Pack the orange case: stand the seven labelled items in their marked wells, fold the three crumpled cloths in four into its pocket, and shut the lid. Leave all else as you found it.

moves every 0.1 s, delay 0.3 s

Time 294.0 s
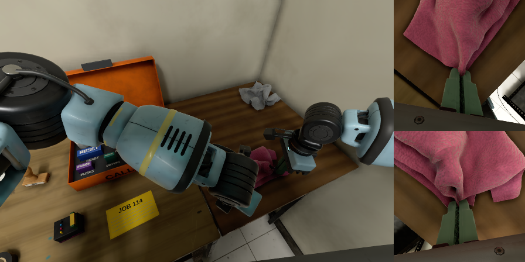C549 R565625316492600501509500600003e632553273 L525622294516596521580500440002e447539293 E494549

R500500500
hold
R500500500500500500510
hold
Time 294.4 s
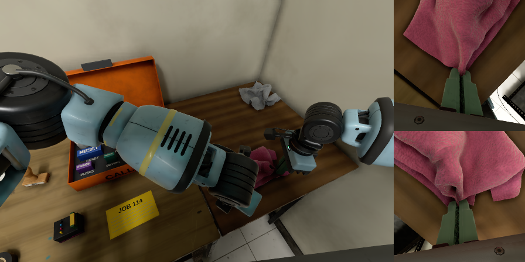C549 R565625316492600501509500600003e632553272 L525622294516596521580500440002e447539293 E494549

hold
hold
hold
hold
R500501500500500500507
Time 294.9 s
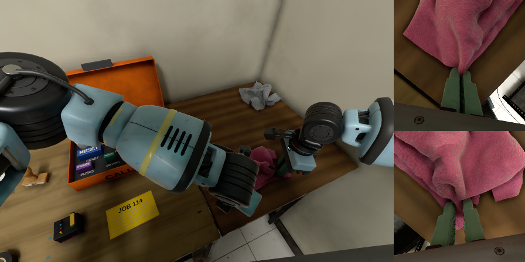C549 R565625316492600501509500600013e632553272 L525622294516596521580500440002e447539293 E494549

hold
hold
R500501500
R500501500500500500505
hold
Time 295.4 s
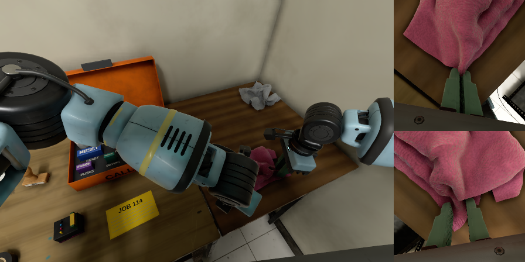C549 R565625316492600501509500600020e632553272 L525622294516596521580500440002e447539293 E494549

R500501500500500500506
hold
hold
hold
